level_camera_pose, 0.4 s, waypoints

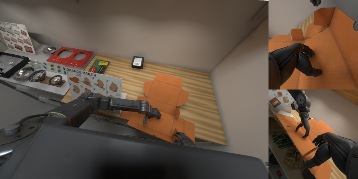R 253 607 19, -15 95 28, -12 -30 95, 65, tips 13 0 104, 18 79 105, 3 78 105, -10 79 102, -24 80 90. L 146 690 179, -3 100 -4, -100 -3 -5, 52, tips 12 -7 104, 18 -72 105, 3 -71 104, -10 -72 102, -23 -74 92. Base. Head 8 58. Camera 1566, 0 85 53, 100 0 0
R563652255485595528488470595065t500500500i500500500m500500500r500500500l500500500 L537673295497600496400497495052t500500500i500500500m500500500r500500500l500500500 B500500500 E500500

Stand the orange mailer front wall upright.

R547651254481581556531451581066t500500499i500501500l500501500 L536676294494600495400493495059t500499500m500487503r500499500l500499500
